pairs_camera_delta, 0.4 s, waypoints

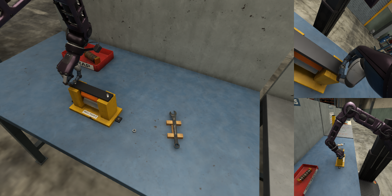R -281 -57 658, -5 69 73, -52 60 -61, 2, tips 14 27 90, 15 48 91, 5 36 54, -8 34 49, -18 33 44. Base. Camera 573, 5 -69 -72

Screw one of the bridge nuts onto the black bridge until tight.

position x=+1 y=-2 z=+2 rotation rx=-2.6 ry=+34.6 rz=+37.1 grip=-2 thumb thumb_x=+1 thumb_y=+6 thumb_z=-2 index index_x=+1 index_y=-6 index_z=-3 middle middle_x=+0 middle_y=+1 middle_z=-1 ring ring_x=+0 ring_y=+0 ring_z=+0 little little_x=+0 little_y=+1 little_z=-1 | base forward=+0 left=+0 turn_left=+0.0
